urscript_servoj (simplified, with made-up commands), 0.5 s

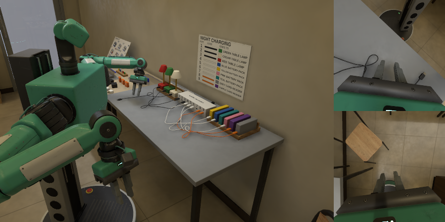R joints 122 90 -100 125 -91 102 -112, 427 -485 216, 21 -14 -97, -57 -82 0, 25. L joints 96 126 -96 124 112 -98 -105, 195 528 86, -12 -44 -89, -97 26 0, 28. Torso joints 535. Base. Camera 604 -952 723, -12 88 -45, 99 13 1
right: servoj([2.1292, 1.5700, -1.7529, 2.1762, -1.5950, 1.7847, -1.9564])
right: rq_move(197)
left: servoj([1.6713, 2.2051, -1.6840, 2.1582, 1.9621, -1.7160, -1.8406])
left: rq_move(191)
set_torso([0.535])
set_base([0.000, 0.000, 0.0000])

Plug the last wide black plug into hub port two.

right: servoj([2.1273, 1.5703, -1.7543, 2.1780, -1.5975, 1.7825, -1.9553])
left: servoj([1.3136, 2.3417, -1.6127, 2.0699, 1.8671, -1.7517, -2.6376])
set_torso([0.536])
set_base([0.000, 0.000, 0.0001])
